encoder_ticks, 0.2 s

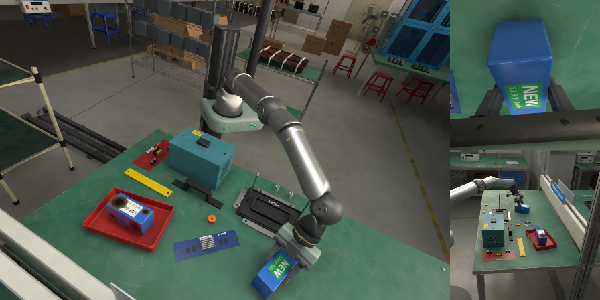R joints 4 76 -2 30 -25 64 -106, 807 -158 51, 16 -43 -89, 94 35 0, 56. Torso joints 510. Base. Camera 949 -491 662, -67 39 -63, 37 91 17
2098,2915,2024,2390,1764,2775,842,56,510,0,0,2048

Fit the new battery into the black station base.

2098,2898,2024,2402,1764,2779,839,46,510,0,0,2048
